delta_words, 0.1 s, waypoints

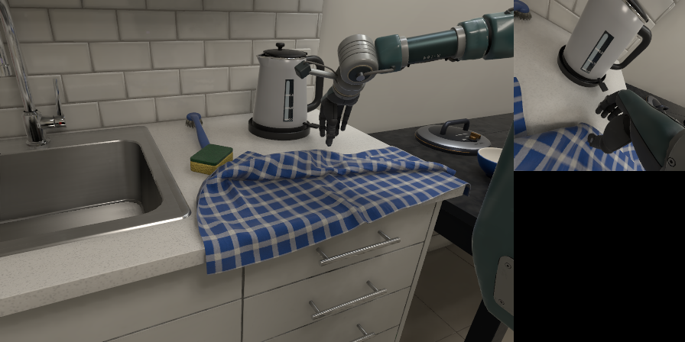R 180 300 813, -1 100 0, 1 0 100, 41, tips 15 19 125, 21 75 125, 4 74 125, -12 75 121, -28 77 109. Camera 354, 2 44 90, 100 -3 0

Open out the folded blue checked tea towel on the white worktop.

R up 3 tipaway 0 close 1t500499500i500501500m500500500r500500500l500499500
